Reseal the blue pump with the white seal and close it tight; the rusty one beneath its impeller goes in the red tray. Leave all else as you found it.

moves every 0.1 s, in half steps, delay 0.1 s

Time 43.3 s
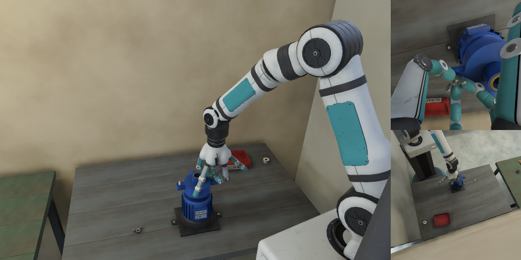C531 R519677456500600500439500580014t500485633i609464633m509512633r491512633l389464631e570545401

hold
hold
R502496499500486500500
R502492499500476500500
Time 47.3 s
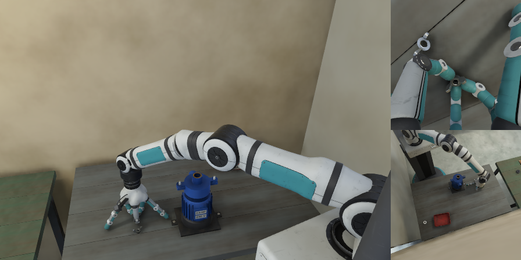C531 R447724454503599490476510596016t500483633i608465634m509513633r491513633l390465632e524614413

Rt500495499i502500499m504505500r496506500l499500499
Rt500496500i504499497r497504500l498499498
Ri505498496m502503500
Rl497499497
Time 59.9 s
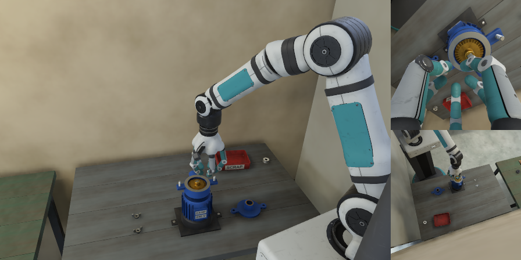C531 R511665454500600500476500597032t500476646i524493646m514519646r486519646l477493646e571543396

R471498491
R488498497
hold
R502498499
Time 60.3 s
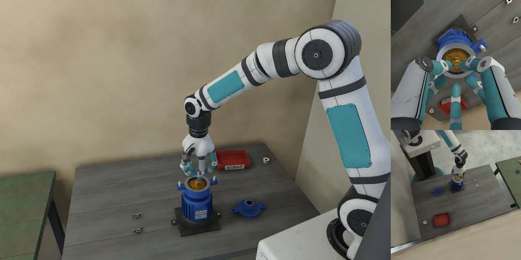C531 R505665453500600500476500597033t500476647i523493646m514520647r485520647l476493647e567544397

hold
R502500499
R502506501
R502514501
R502526501
R502534501
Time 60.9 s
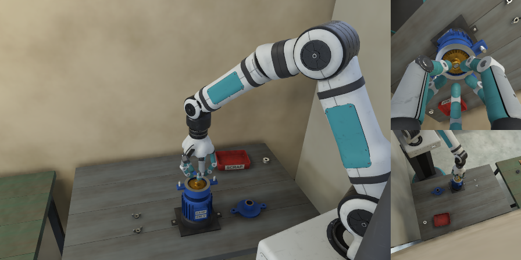C531 R504667453500600500476500597033t500476647i523493646m514520647r485520647l476493647e567545397

R502534499
R502528499t500502500i499500500m499498500r502498500l502500500
R502522499t500505500i496501500m497495500r503496500l505501500
R502516499t500505500r503496500
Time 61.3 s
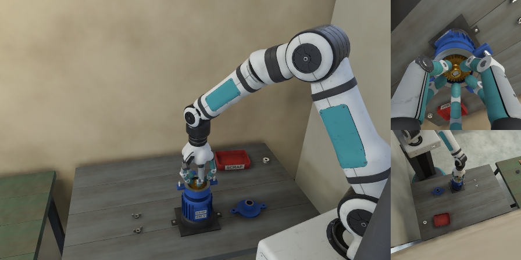C531 R504674453500600500476500597033t500476647i523493646m514520647r485520647l477493647e564547400

R502508499t500505500i496501500m496495500r503495500l505502500
Rt500505500i495501500m496495499r504495500l505502500
Rt500505500i495501500m496495499r504495499l505502500
Rt500505500i495502500m496495500r504495500l506502500
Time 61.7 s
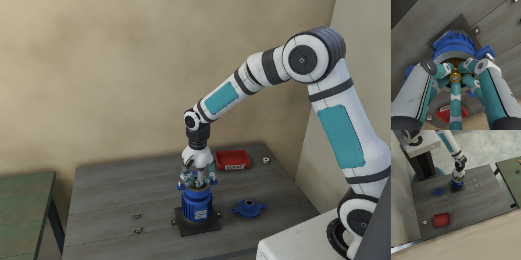C531 R504677453500600500476500597020t500482647i519494647m510514647r489515647l482494647e563548401

Rt500501500i495502500m500499500r501499499l501500499
Rt500502499i499501500m498498499r502498499l503501499
Rt500510495i489504493m492489492r508489492l514504492
Rt500517490i479507485m485480484r515480484l524508485
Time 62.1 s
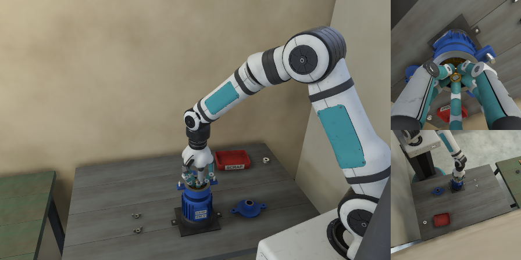C531 R504677453500600500476500597016t500484647i515495647m509513648r490514648l483495648e563548401

Rt500522485i472509478m481474477r519474477l531510477
R502490499t500521486i473508480
R502482499m482476478l529509478
R502474499t500518488i476507483m483478480r517477481l526509481
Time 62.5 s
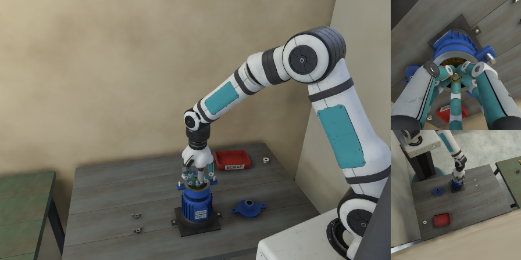C531 R504676453500600500476500597013t500486646i514496646m509511647r491512647l485495647e563548401

R504468499t500520487i474508481m481476478r518476479l529509479
R504454499
R504446501
R512452510
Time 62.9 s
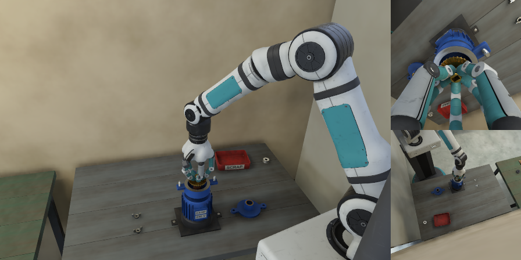C531 R504669453499600500476500597013t500486646i514496646m509511647r491512647l485495647e565546399

R522468525
R538486547
R556496565
R571502584
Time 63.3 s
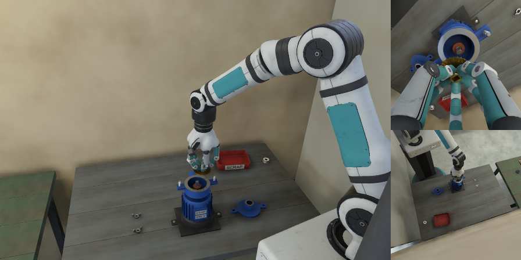C531 R510664460500600500476500597013t500486646i514496646m509511647r491512647l485495647e569544398

R580508595
R580530595
R572554586
R559584570
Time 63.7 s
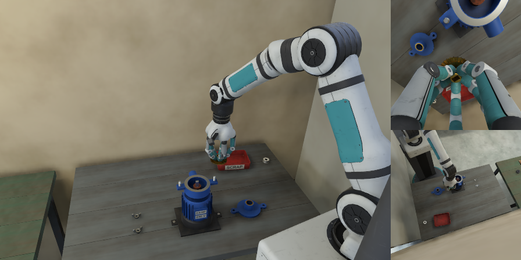C531 R526669480499600500476500597013t500486646i514496646m509511647r491512647l485495647e572547408

R545606553
R534622539
R528626531i473507480m480477478l529510478
R524620524
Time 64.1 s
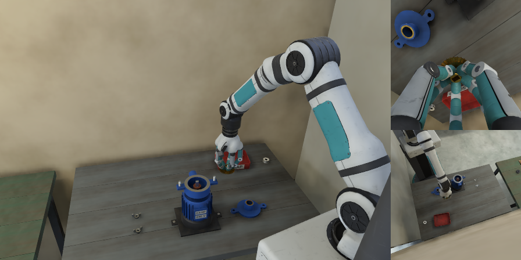C531 R535692491500600499476501597013t500486646i514496646m509511647r491512647l485495647e570558423

R517608520
R509586511
R506566502
R502542499
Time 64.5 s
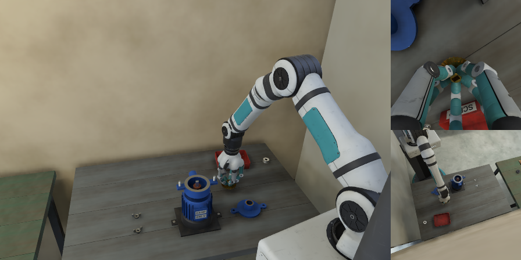C531 R538714495500600500476500597013t500486646i514495646m508512647r491512647l485495647e567572434

R501524498
R501508498
hold
hold
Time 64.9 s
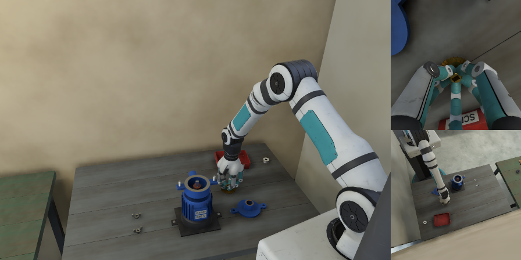C531 R538719495500600500476500597013t500486646i514495646m509512647r491512647l485496647e566577437

Rt500511494i486504492m489487491r510487491l516505491
Rt500501500i499500500m500499500r500499500l501500500
R502500499t500499500i501500500m500501500r500501500l499500500
hold
Rt500500499i500500499m500501499r500500499l500500499
Rt500499499i500500499r500500499l499500499
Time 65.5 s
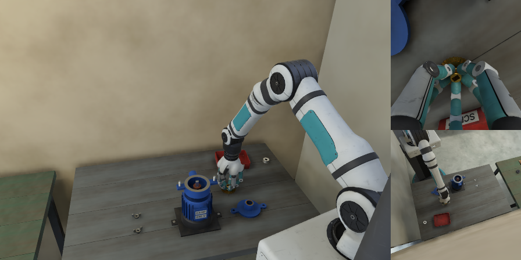C531 R538719495500600500476500597017t500484647i516495646m510513647r490514647l484495647e566577437

Rt500495499i504498499m503504499r497504499l496498499
Rt500491500i508497500m505508500r495507500l492497500
Rt500493500i508497500m505508500r494507500l492497500
Rt500495501i504499501m503505501r497504501l495498501
Rl497499501
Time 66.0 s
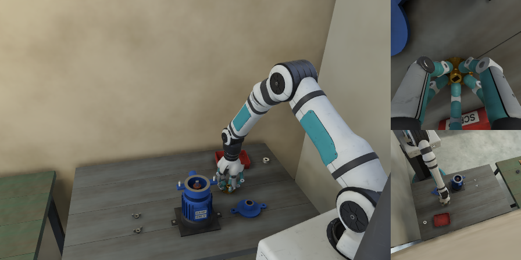C531 R538719495500600500476500597030t500477646i522493646m514519646r486519646l478493646e566577437

Rt500499500m500499500r500501500l499500500
Rt500502499i498501499m498497499r502498499l503501499
hold
hold
Rt500501500
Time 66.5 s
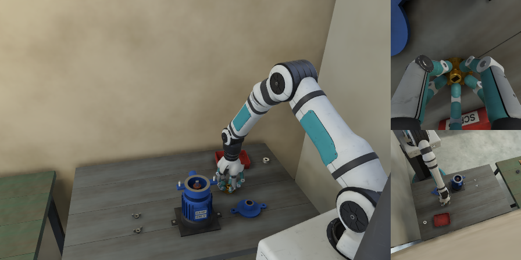C531 R538719495500600500476500597030t500477646i522493646m513518646r486519646l478493646e566577437

R501492498t500499501i501500501m501502501r499501501l499500501
R501484498
R502468499
R502452499
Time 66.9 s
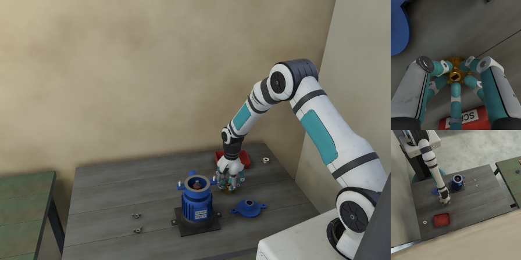C531 R538717494500600500476500597031t500477646i523493646m514519646r486519646l478493646e566576436

R497430495
R491410487
R486394477t500501500i499500500m500499500
R481384471t500502500i497501499m498497499r502497499l503501499
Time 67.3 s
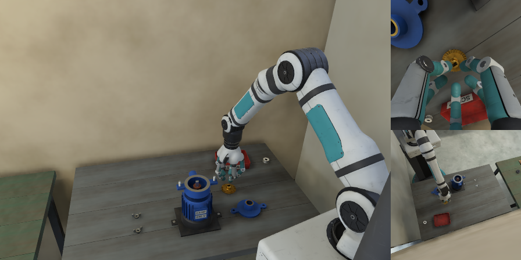C531 R536701493499600500476499597031t500477646i523493647m514519647r486519647l478493647e568567430

R476380468t500501500i499500500m499499500r501499500l501500500
R470382460t500501499i498500499m499498499r501498499l502501499
R461396449t500502499i497501499m499498499r501498499l503501499
R449416433t500500501i499500500m500499500r500499500l500499500
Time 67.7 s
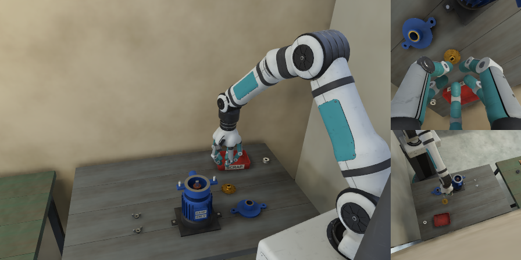C531 R529674483500600501476499597027t500479646i520493646m513517646r487517646l480494646e572550413

R439442419t500501500i498501499m499498499r501499499l502500499
R429466408r501499500
R429484408t500501500i500500501m500500501r500501501l499500501
R435494416t500501500i499500500m499500500r501499500l501501500
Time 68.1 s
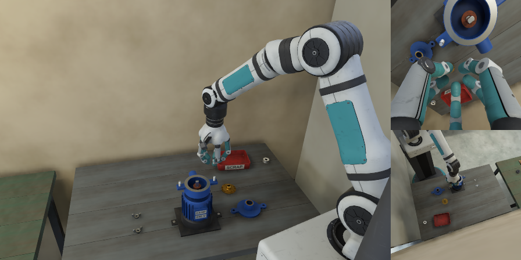C531 R516666467500600501476499597024t500479646i519494645m512516645r488516645l481493645e571546404

R447500432
R462506447t500499501i501500501m500501501r500500501l500500501
R477510466m501501501r499501501
R490516485t500499500
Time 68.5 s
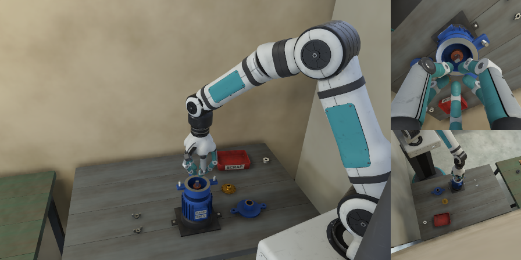C531 R505666454500600500476500597025t500479647i519494646m512517646r488516646l481494646e567545398

R499514496
R502506499
hold
hold
R502506499
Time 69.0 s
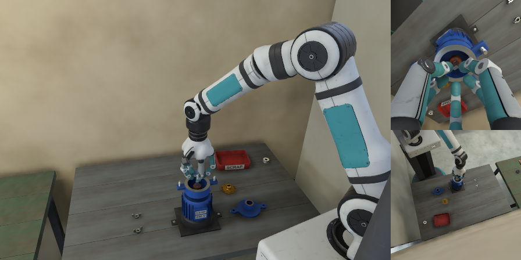C531 R504669453500600500476500597026t500479646i520494647m512517647r487517647l480494647e566545398

R502516499
R502528499
R503534497
R505532497
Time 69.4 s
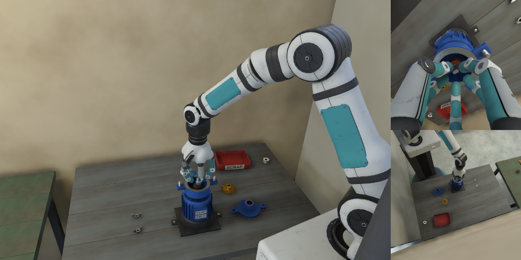C531 R504673453500600500476500597026t500479646i520494647m512517647r487517647l480494647e564547399

R504526499502500501500
R502518499
R502514499
hold
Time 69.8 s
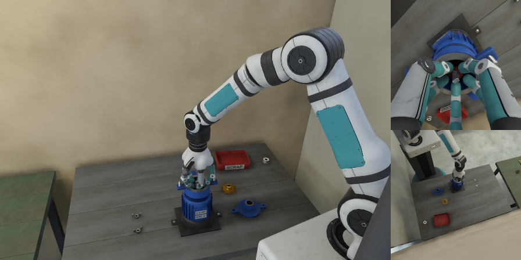C531 R504679453500600501476499597026t500479646i519494646m512517647r487517647l481494647e562549401

hold
R502504499t500501500i500500501m500499500r501499500l501500500
Rt500504500i496501500m498497500r503496500l504501500
hold
Rt500504500i496501500m498497500r503496500l504501500
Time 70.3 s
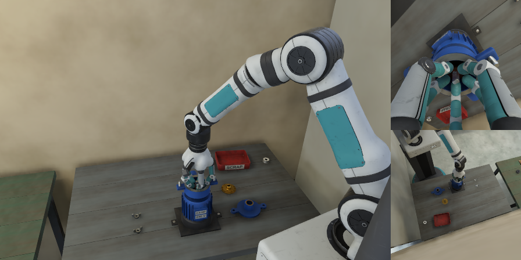C531 R504679453500600501476499597020t500481646i516495646m510514646r489515647l484495646e562549402

Rt500505500i496501500m498497500r503496500l504501500
Ri496501500m498497500r503495499l505502500
Rt500505500i500499500m497497500r504495499l505502500
Rt500505500i500500499m500501500r501499499l500500499
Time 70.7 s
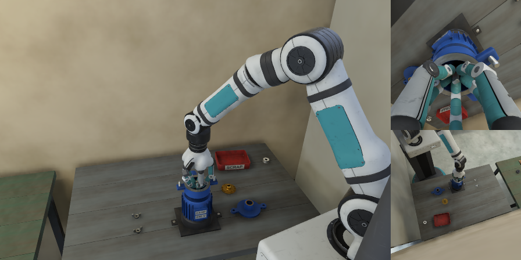C531 R504679453500600501476499597014t500486646i514496647m509513647r491513647l486495647e562549401

Rt500505500i500500499m500500499
Rt500508495i486504493m492489492r509488492l514505492
Rt500524482i466511473m479470472r522469471l535512472
Rt500536465i453515447m471459447r530458445l548516446
Rt500539460i451516437m469458438r531457435l550517436
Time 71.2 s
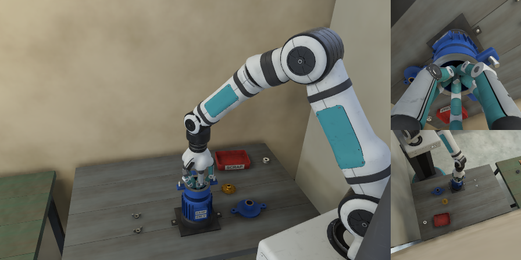C531 R504679453500600501476499597013t500488647i514495647m509513647r491513648l486495647e562549401

Rm469458437
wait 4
R502498499
R502492499
R502486499
R502480499t500536466i453515445m470459444r530458442l549515443
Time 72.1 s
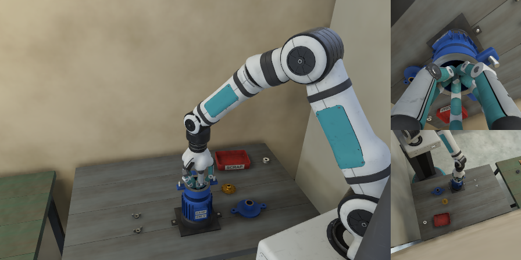C531 R504679453500600501476499597013t500488646i514496647m509513647r491513648l486496647e562549401

R502476499t500533466i451516437m469458437r531457435l551515435
R502470499
R502466499r531457434l551515434
R501464498i455515441r531458435l549515435
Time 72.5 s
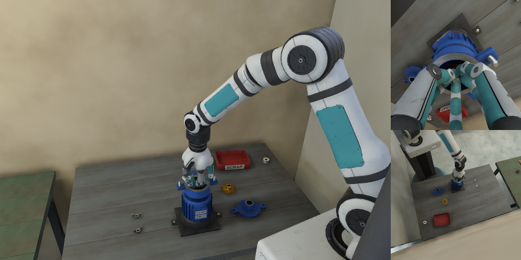C531 R504678453500600502476498597009t500493643i510496645m510512647r491512648l487496647e563548400

Rt500532468m479460444r531465441l544514440
R502490501t500522481i464508462m487469465r528473461l537514460
Rt500503499i491499494m500489494r510492492l513506491
Rt500490505i510494505m510505505r499507502l494500502
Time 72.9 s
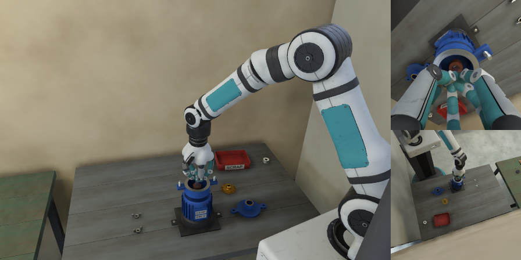C531 R504673452499600501476499597000t500496640i505505641m495508641r490502644l492495644e564547399

Rt500486505i513493504m512508505r499512502l492500501
Rt500484504i513493503m514510504r498512501l490500500
Rt500486503i510492502m511510503r496510501l490499500
Ri507494501m508506501r497508501
